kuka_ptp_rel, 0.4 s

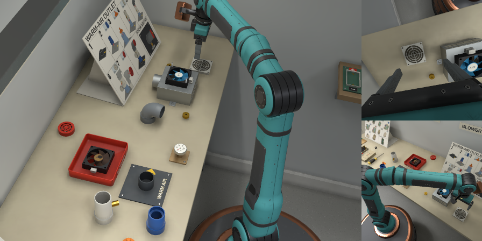R joints 56 5 92 0 83 -57, 424 -534 119, 0 1 -100, -2 100 1, 106. Camera 187 1046 1326, 12 -69 -71, -96 -25 8

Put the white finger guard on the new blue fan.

PTP_REL {A1 1.15, A2 1.70, A3 4.01, A4 -0.01, A5 -5.74, A6 -1.15}
